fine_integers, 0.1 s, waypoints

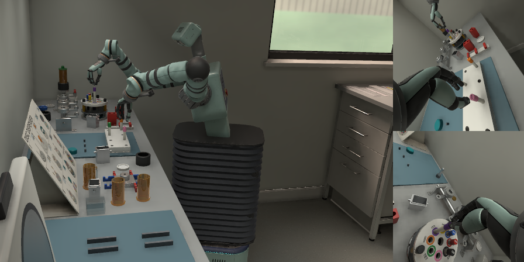R 633 -38 194, 0 0 -100, 77 64 0, 0, tips 13 34 104, 18 44 105, 3 44 104. L 396 312 134, 1 0 -100, -77 64 -1, 26, tips 13 -20 104, 20 -58 105, 5 -59 105. Base. Camera -26 2100 713, 6 -95 -32, -99 -8 6
63316,-3816,19410,-13266,-28461,-44,0,1331,3385,10399,1782,4405,10454,312,4409,10437,39638,31196,13422,-13306,28370,-129,2602,1270,-2002,10428,1953,-5850,10549,523,-5877,10485,0,0,0

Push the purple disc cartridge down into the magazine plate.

63369,-3715,19481,-13503,-28374,-69,0,1327,3447,10385,1707,4279,10443,389,4451,10494,39482,31653,11618,-13272,28428,23,2702,1273,-2012,10428,1951,-5856,10547,520,-5837,10481,14,-35,2
